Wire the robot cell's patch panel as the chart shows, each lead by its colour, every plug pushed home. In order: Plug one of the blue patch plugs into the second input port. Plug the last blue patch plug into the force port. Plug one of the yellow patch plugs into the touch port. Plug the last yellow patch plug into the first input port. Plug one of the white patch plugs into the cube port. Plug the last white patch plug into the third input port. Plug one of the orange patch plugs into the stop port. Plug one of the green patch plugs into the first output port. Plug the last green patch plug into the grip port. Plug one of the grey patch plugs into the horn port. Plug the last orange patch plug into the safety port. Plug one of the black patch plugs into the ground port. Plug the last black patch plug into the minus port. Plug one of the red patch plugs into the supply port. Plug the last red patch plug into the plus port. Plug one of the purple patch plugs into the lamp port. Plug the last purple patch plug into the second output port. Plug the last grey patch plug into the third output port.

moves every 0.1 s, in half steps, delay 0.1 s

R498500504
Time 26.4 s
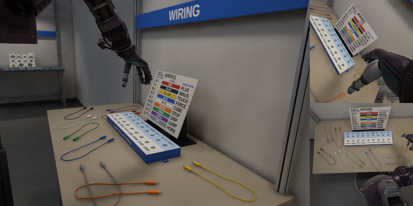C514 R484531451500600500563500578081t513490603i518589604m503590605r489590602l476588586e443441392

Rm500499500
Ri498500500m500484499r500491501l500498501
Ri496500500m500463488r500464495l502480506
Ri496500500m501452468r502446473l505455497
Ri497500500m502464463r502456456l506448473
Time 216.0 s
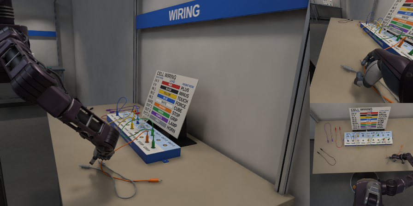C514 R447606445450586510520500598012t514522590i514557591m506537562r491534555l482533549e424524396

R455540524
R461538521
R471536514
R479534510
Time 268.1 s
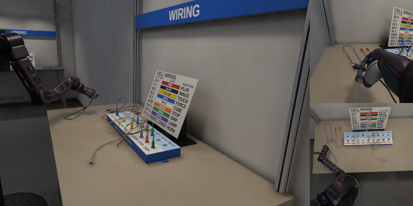C514 R396589636518581556598485491002t515528590i517547591m506538553r492536547l482535543e347572549

R560444409497484483500t503517491i503485489
R564448407495486484500t502512495i502488493e564464398
R563454408490486484500t501507497i501493496m500500499r500501499
R564458407487488485500
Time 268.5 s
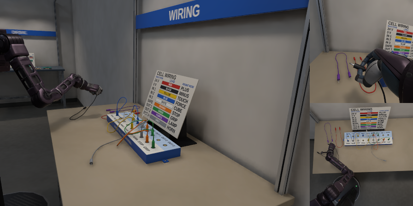C514 R408579618521581555597474501002t515528590i515548591m506538553r492536547l482535543e358566530

R563462408485488486500t501507497
R564464407480490486500
R565468409478490485500e544424415
R567472410475490483500
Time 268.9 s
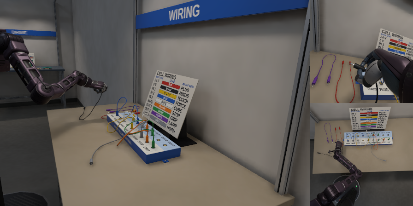C514 R421572601525584548593466512003t515528590i515548591m506538552r492537546l482535543e367554513

R569476414472490484500t501509496i502492495m500500501
R571478419469490482500t501511495i502490494r500499500
R571480428466490479500t502512494i503488493
R570484439461488476500t502514493i503487492e529432472
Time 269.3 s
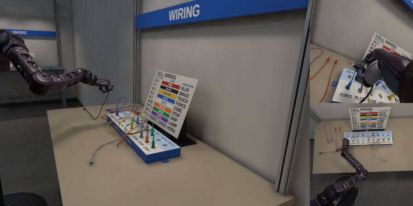C514 R435568584532589533587459526002t515528590i515548591m506538553r492536547l482535543e372540502

R568488453457488474500t502516491i503485490e533436487
R563490471456486472500t502518490i504484489e535442502
R559494484457484470500
R554498500457482470500t502517491
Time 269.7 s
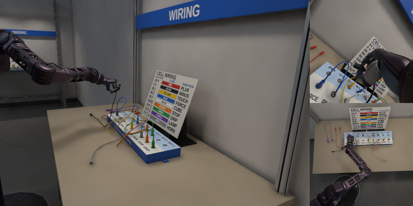C514 R448566577546588512576454546002t516529589i516547591m506538553r492536547l482535543e379529501

R548502510457482470500
R541506520457480470500
R535510524458478473500
R532514525457478474500
